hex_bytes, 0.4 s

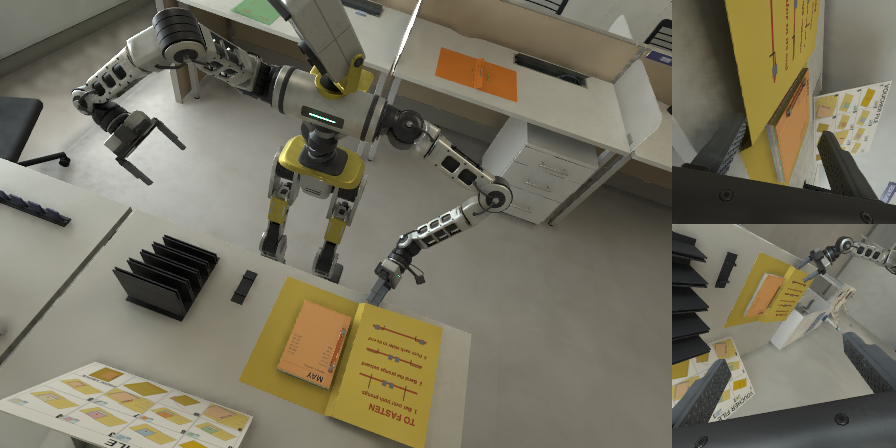R -300 730 656, 79 46 -41, 61 -58 54, 110. L 289 1009 460, -51 35 -79, -39 -91 -15, 70. Base. Camera 1064, 14 80 58, 98 -17 0

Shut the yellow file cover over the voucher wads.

80080080080080080000074E8957DB7F97F4B875D6800800800
